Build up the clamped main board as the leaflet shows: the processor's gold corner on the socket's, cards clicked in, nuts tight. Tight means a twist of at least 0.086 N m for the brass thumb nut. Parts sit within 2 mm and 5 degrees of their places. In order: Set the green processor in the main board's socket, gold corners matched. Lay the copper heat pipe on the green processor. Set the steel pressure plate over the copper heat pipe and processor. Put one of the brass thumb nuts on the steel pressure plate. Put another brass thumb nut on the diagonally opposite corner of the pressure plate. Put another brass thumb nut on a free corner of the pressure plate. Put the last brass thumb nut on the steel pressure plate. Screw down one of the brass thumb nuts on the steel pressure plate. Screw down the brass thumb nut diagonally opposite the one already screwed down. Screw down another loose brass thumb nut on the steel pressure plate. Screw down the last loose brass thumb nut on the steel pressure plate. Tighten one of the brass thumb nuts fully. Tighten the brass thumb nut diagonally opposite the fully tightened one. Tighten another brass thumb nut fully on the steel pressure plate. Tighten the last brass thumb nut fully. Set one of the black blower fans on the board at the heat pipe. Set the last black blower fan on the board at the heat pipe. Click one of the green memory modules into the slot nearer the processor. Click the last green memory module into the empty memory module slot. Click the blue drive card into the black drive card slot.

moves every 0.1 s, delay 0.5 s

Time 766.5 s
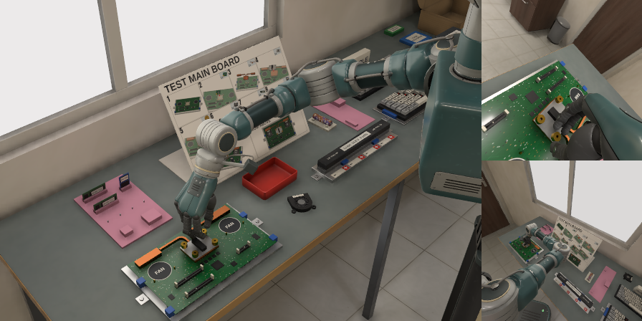C538 R474732483503599510454510412016t515531625i524562625m506563625r490542563l478540557e546676552

R502505501500496500500r500499501l500499501
hold
hold
hold
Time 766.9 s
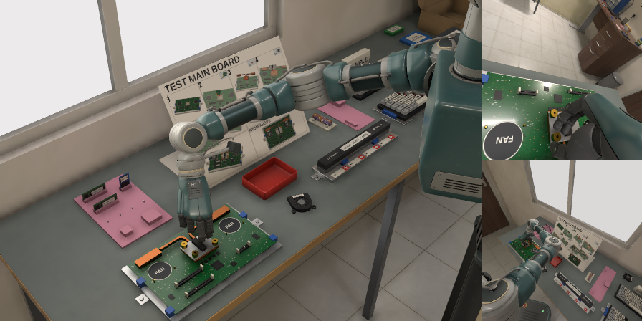C538 R474732483496599511527511404017t515531625i524563626m506563625r490542564l478540558e537672539

R500500499501504500500t500506500i500495500m500495500
R500500499501508500500m500494500
R501501499500515500500t500501500i500494500m500494500
R501501498500524500500t501504498i500499499m500499499
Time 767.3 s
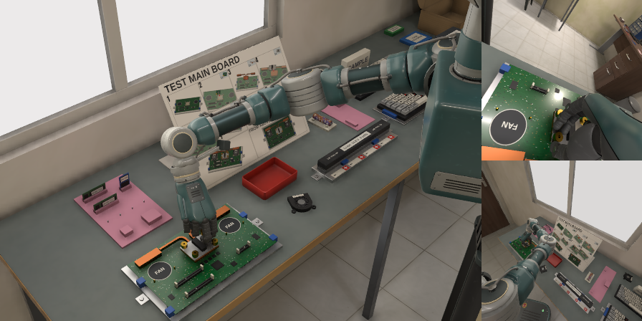C538 R474734483495599509542510410017t515531625i524562625m506563626r490540566l478539559e535671535

R500501499501537501500t502511496i499499499m500499498r500500498l501501498e515505529
R499501499501548501500t503517494i499497497m499497497r500500497
R499502499500551501500i499496498l501501497
R499502499500549500500i499495499r500500497e518508522
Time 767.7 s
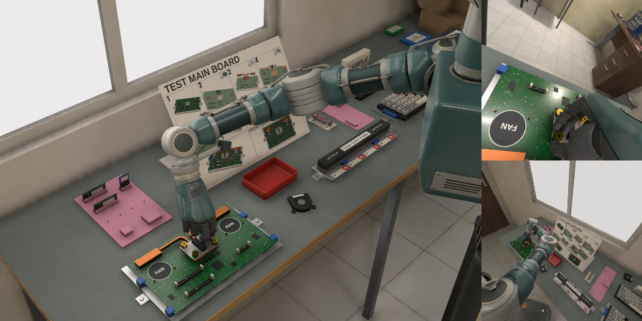C538 R474734483496599510537511408010t515534625i524559626m506559626r490540566l478539560e536672536

R498502499500547500500t502514496i499496499r500500497l501500498
R498502499500547500500l500500498
R499501499501547501500i499495498m500498500r500500497l500500498
R499500500501549501500
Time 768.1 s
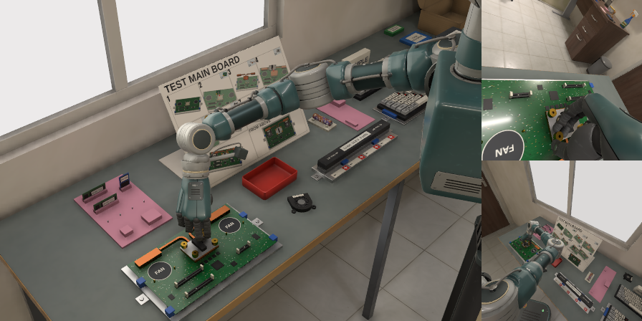C538 R474734483500599511490511401007t514535624i523557625m507557624r490540564l479540558e542674547

R499501500500551501500m500497499r500501497l500501498
R499501500500553501500
R499500501501555501500
R499501501501555500500t501514495r500501498l500501498
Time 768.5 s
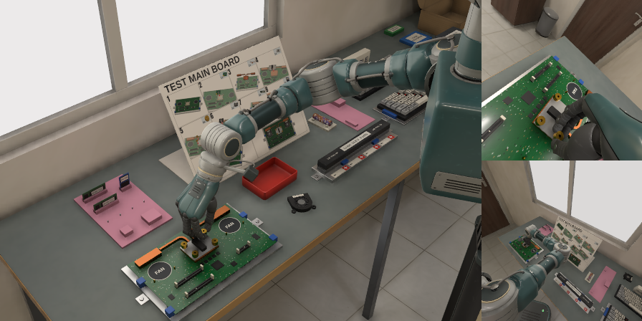C538 R474734483506600508430510429007t515535624i523557624m506557624r490540561l479540555e548677554

R499501501501555500500e489512460
R500500501501555501500
R500500501502549501500i499497499r500502499
R501500501501529500500
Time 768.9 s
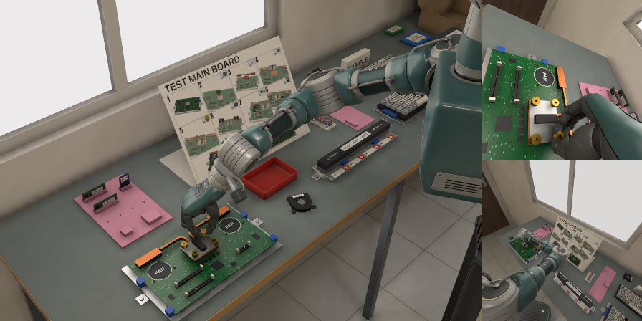C538 R474734483508600502401508492007t515535624i523556624m506557624r490541558l478541553e549683549

R501500501501511500500
hold
hold
R500501501500497500500t502509497i500497499m500497499
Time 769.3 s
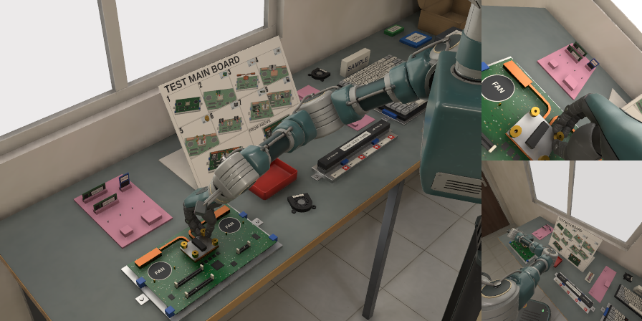C538 R474734482505600495424507564007t514535624i523556624m506557624r490542556l478542551e545689533

R500500501500491500500t500502500i500499500m500499500
R500496501500475500500t500499500i500501500m500501500e502493523
R499493500501458499500t500499500i500502500m500502500e504487537
R500494499501447499500t500499499i500502500m500503500e507485543
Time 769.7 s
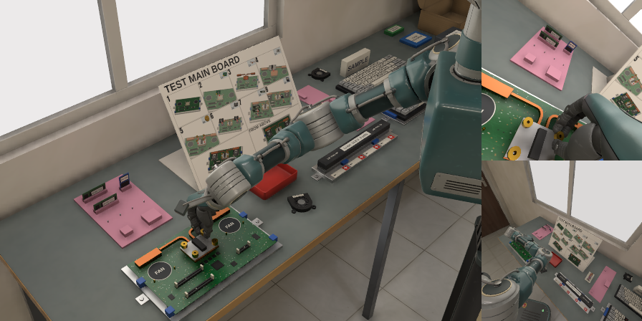C538 R474734482503600495443506582007t513535624i523556624m506558624r490543556l478542551e544690527

R501496499500443500500t500500499i500502500e510485542
R501498499499441500500e510484539
R501498498499441500500
R501499497500445500500t500499500i500502500m500501500r500500503l500500502e501479523
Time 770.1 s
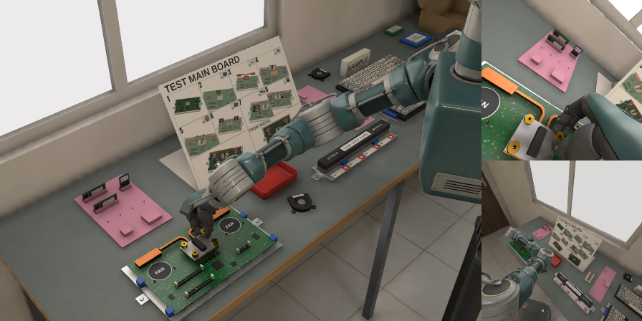C538 R474733483505600495431506572009t513533625i523557625m506558624r490543556l478542551e545690531

R501499497500450500500e496476515
R500498498499452500500r500499502
R500498499499453500500t501499501i500501501r500497504l501497503
R501499499499454500500i500501501m500501501l501499503
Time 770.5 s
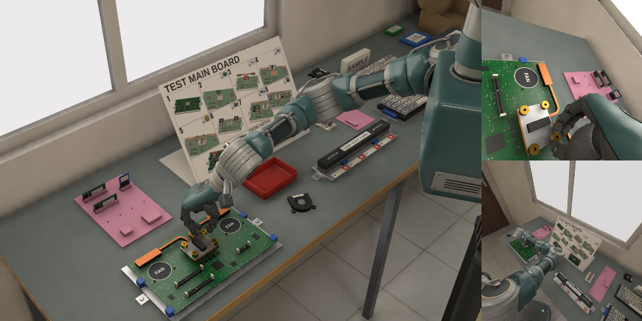C538 R474732483508600502400508502013t514532624i523559624m506561624r490543556l478542551e548683548

R501499498499454500500r500499502l500500503
R501499498500452500500t501500500i500501500r500500502l500500503
R501500498500449500500r500500502l500500502
R502501498500444499500
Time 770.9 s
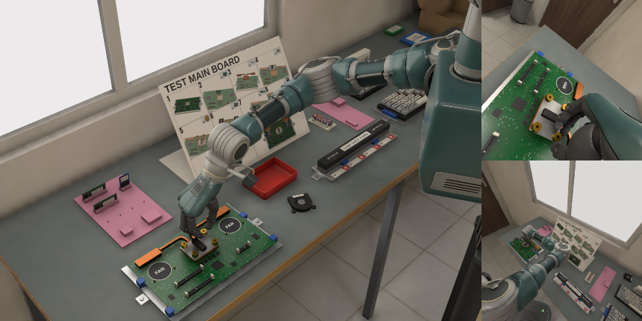C538 R474732483506599509425510434015t513531624i523561624m506562625r490543558l478542553e547675554

R502502498500454499500r500500502l500500501
R501504499500476500500r500500502
R502505500r500500502
Rl501499501
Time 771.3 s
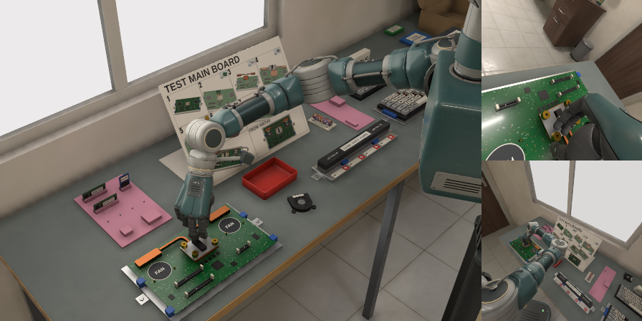C538 R474732483501599511482511402016t514531625i523562625m506562625r490541562l478540556e542673549

R501501499
hold
Ri501500500
R500501499500501500500t500505500i501496500m500495500r500500501
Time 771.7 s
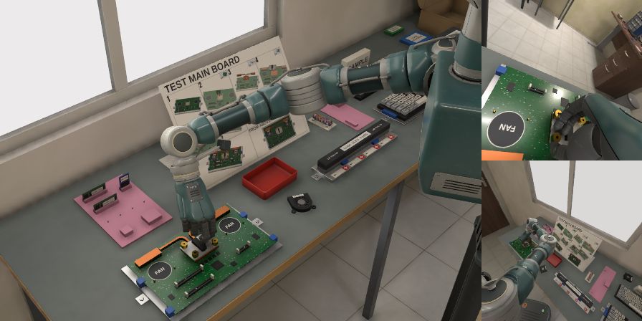C538 R474733483496599510541511409017t515530624i523563625m506562625r490540564l478540558e535671535

R500501499500504500500i500496500
R500501500500511500500t500503500i500496500m500495500
R500501499500519501500t500503499i499500500m500500499e507503517
R500501499501530501500t501507498i499499500m500499499r500500499
R499501499501543500500t502513496i499497498m500497498r500500497l500500497
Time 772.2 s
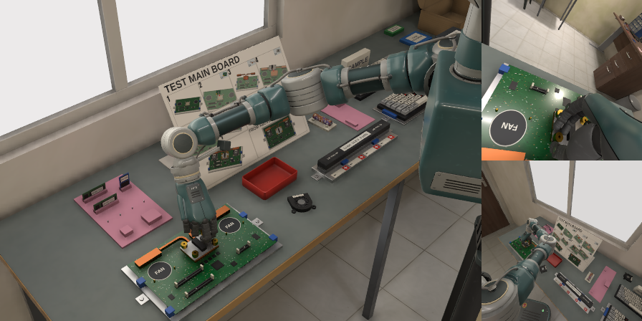C538 R474734483496599510541511409016t515531624i524562625m506562625r490540566l479539559e535671535

R499502499500550500500t502515495i499495498m499495498
R499502499500550501500r500500497l501500497
R499502499500549501500i500495499m499496499r500500497l501501498
R499502500500548500500l501501498
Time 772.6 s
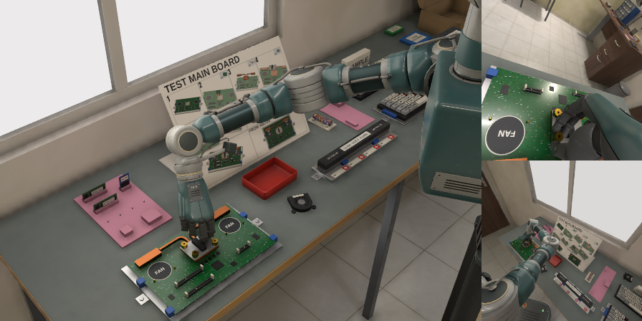C538 R474734483497599510523511403010t514533625i523559625m506557625r490540566l479539559e537672538

R499502499500547500500r500500497l500500498
R500501499500548500500l500500498e507514498
R500501499500550501500r499500497l500500498
R499501499500552501500
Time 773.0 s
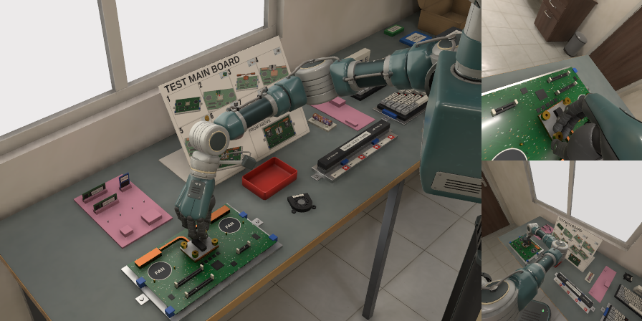C538 R474734483502600510458510410007t515535624i523557624m506556624r491540563l479539556e544674551

R499501500501554501500
R499501500501555501500t504514496r500501498l500501499
R499501500501555501500e490514463
R500500500500555501500
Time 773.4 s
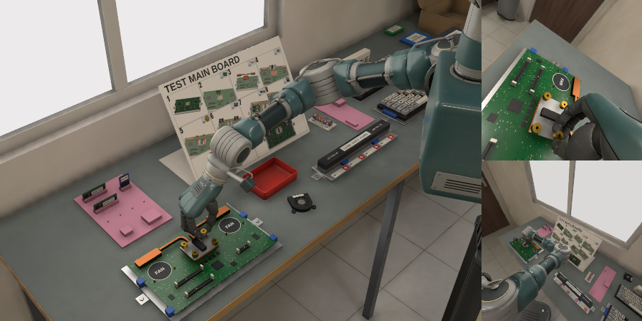C538 R474734483508600505410509456006t514535624i524557625m506555624r491540560l479540553e548677554

R500500500500555500500
R500501500501540500500t505515495m500498499r500502499l500501499
R500500500501519500500
hold
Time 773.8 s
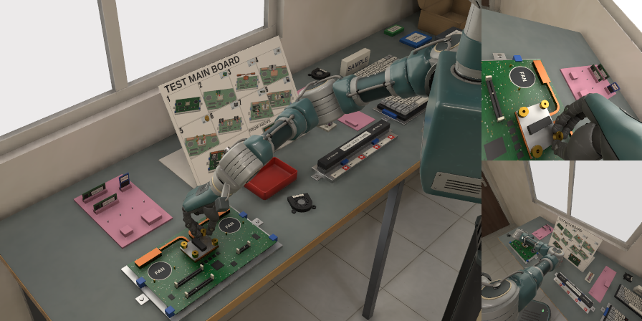C538 R474734483507600499405507530006t513535624i524556624m506555624r490540557l479541552e547685544

hold
R499501500501497501500t505513496
R499500500501492501500t502506498i499498499m500499499e500496509
R498496500500476500500t500499500i500501500m500501500
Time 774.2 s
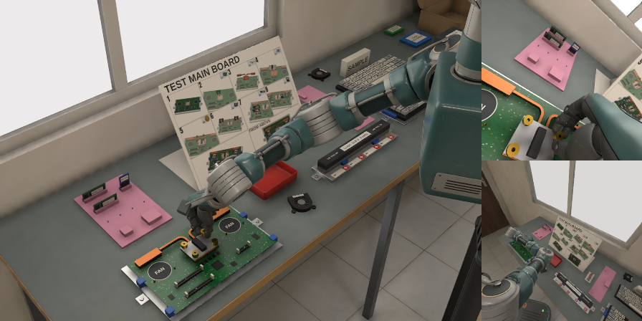C538 R474734483504600495441507580006t513535624i524556625m506556624r490542556l478542551e544690529

R498493500500458500500i500501500
R499493499500447500500t500499500i500502500m500502500e509486544
R501495498500443500500t500500499i500503500m500503500e510483543
R501497498499441500500t500499499i500503500e509481539
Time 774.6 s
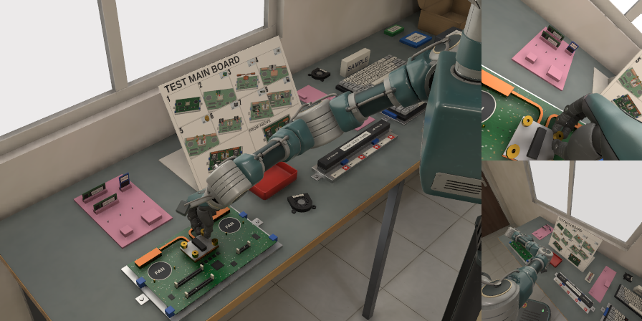C538 R474734483504600495440506580006t514535624i524556625m506556624r490543556l478542551e544690528

R501499498499441500500
R501499498499445501500t500499500i500502500m500502500r500498502l500499501e501477524
R500498498499449501500t501500501i500502501m500503501r500498506l501498505
R501498498499452500500r500500505l500498504
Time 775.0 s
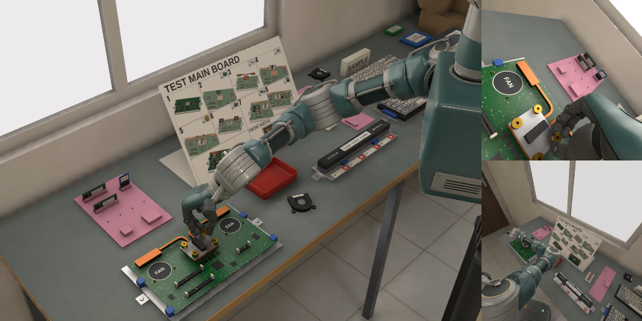C538 R474732483508600500406507532011t514532624i524558625m506557624r490543556l478542551e546686540

R501498498499454500500r500500503l501498504
R501498498499455500500r500500502l500499504
R501499499499453500500
R501500499500451500500r500500502l500500503
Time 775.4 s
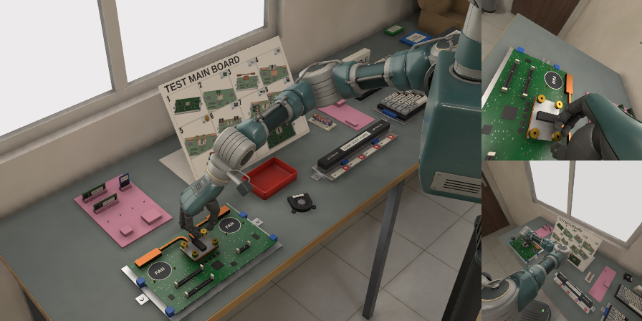C538 R474733483507600506412509454015t514531624i524561625m506560624r490541557l478541551e548678553

R501500499500449500500r500500502
R502501498500445500500m501501501
R502502498500454500500r500500502
R502504498500476500500
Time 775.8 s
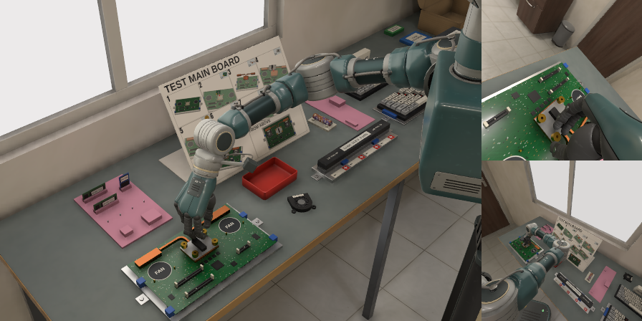C538 R474732483503599510458510410016t515531625i524562626m506562625r490541562l478539557e545672553

R501505500
Rr500499501
hold
hold
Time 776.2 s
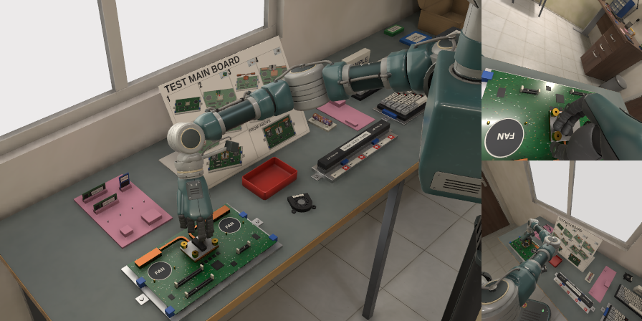C538 R474733483497599510531511405016t515531625i524562626m506563625r490541564l478539559e537671540

R501501500500503500500t500504500i500497500m500496500
R501501500500507501500t500506500i500495500m500494500e502499508
R501502500501515501500t500506500i500494500m500494500
R501502499501524500500t501504499i500499499m500499499
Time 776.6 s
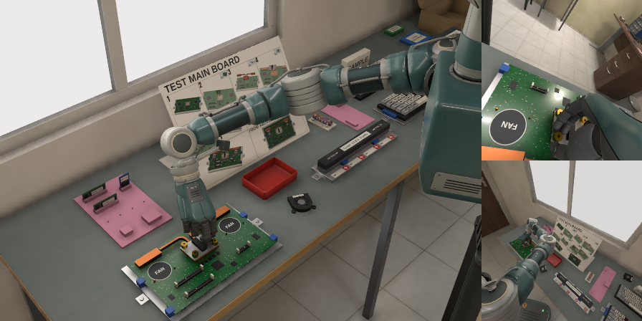C538 R474734483496599510542511410016t515531625i524562626m507563626r490540566l478539559e535671534

R501502499500537500500t501508497i499498499m499499498r500501498l501500499
R500502500500548501500t503514495i499497498m499497497r500500497l501500497
R500502500500550501500t503515495i499496498m499496498
R499503499500548500500i499495498r500500497l501500497
R499503499500547500500t503512496r500500497l501501497
